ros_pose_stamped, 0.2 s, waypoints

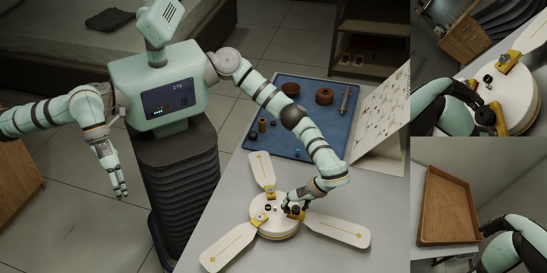R 471 -241 1231, 0 0 -100, 100 0 0, 81, tips 13 -10 103, 18 89 104, 3 90 105. L 534 248 902, 0 1 -100, 39 92 1, 36, tips 13 -15 104, 18 -64 105, 4 -64 105. Base. Camera 1167 -215 1938, -71 21 -67, 37 92 -10
right_pose: {position: {x: 0.4708, y: -0.2407, z: 1.2310}, orientation: {x: 0.707, y: 0.707, z: 0.001, w: 0.000}}
right_gripper: {position: 0.0806}
right_thumb: {thumb_x: 0.0126, thumb_y: -0.0103, thumb_z: 0.1033}
right_index: {index_x: 0.0178, index_y: 0.0890, index_z: 0.1043}
right_middle: {middle_x: 0.0034, middle_y: 0.0896, middle_z: 0.1053}
left_pose: {position: {x: 0.5344, y: 0.2484, z: 0.9025}, orientation: {x: -0.199, y: -0.980, z: -0.006, w: 0.003}}
left_gripper: {position: 0.0357}
left_thumb: {thumb_x: 0.0129, thumb_y: -0.0154, thumb_z: 0.1042}
left_index: {index_x: 0.0176, index_y: -0.0637, index_z: 0.1050}
left_middle: {middle_x: 0.0037, middle_y: -0.0638, middle_z: 0.1050}
base: {forward: 0.0000, left: 0.0000, turn_left: 0.000}

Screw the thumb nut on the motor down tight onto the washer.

right_pose: {position: {x: 0.4702, y: -0.2396, z: 1.2315}, orientation: {x: 0.707, y: 0.707, z: 0.001, w: 0.001}}
left_pose: {position: {x: 0.5345, y: 0.2496, z: 0.9038}, orientation: {x: 0.024, y: -1.000, z: -0.001, w: 0.001}}
left_gripper: {position: 0.0352}
left_thumb: {thumb_x: 0.0130, thumb_y: -0.0148, thumb_z: 0.1042}
left_index: {index_x: 0.0177, index_y: -0.0637, index_z: 0.1049}
left_middle: {middle_x: 0.0037, middle_y: -0.0637, middle_z: 0.1050}
